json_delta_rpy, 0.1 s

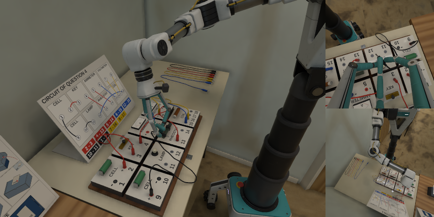R 520 155 151, -28 24 -93, 86 49 -14, 17, tips 0 3 196, 18 10 199, 19 -10 179. Base. Camera 444 753 711, 9 -79 -60, -99 -12 0

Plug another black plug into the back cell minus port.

{"arm": {"position": {"x": 6.7, "y": 6.7, "z": 2.7}, "rotation": {"roll": 1.2, "pitch": -2.7, "yaw": 2.7}, "grip": 0.01}}
